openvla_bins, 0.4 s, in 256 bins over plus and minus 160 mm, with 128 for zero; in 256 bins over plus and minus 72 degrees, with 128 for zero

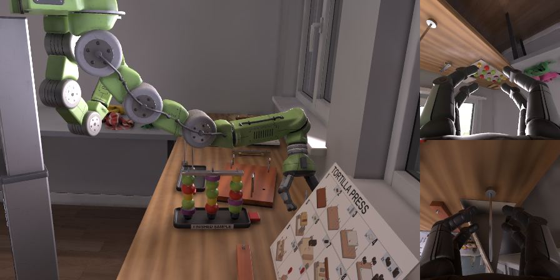R 266 191 1043, 2 97 -26, 100 1 10, 44, tips 18 -30 147, 18 30 146, -18 30 146, -18 -30 147. L -293 -165 1679, 40 63 66, -73 -22 65, 44, tips 18 30 146, 18 -30 147, -18 -30 147, -18 30 147. Base. Camera 585, 2 -96 -29

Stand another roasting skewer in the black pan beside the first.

128 143 127 128 128 128 89 128 128 128 128 128 128 128 128 128 128 128 128 128 128 128 128 128 128 89 128 128 128 128 128 128 128 128 128 128 128 128 128 128 128
